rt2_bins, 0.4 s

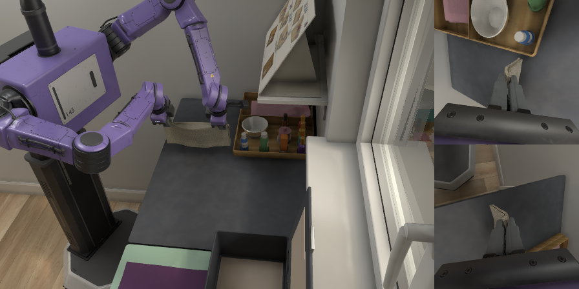R 262 223 895, -15 41 -90, -32 84 44, 7. L 457 295 895, -15 41 -90, 32 -84 -43, 7. Base. Camera 1075 -710 1829, -41 63 -66, 87 49 -7

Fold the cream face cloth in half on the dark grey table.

0 137 104 116 154 139 128 240 137 104 115 156 138 129 239 128 128 128
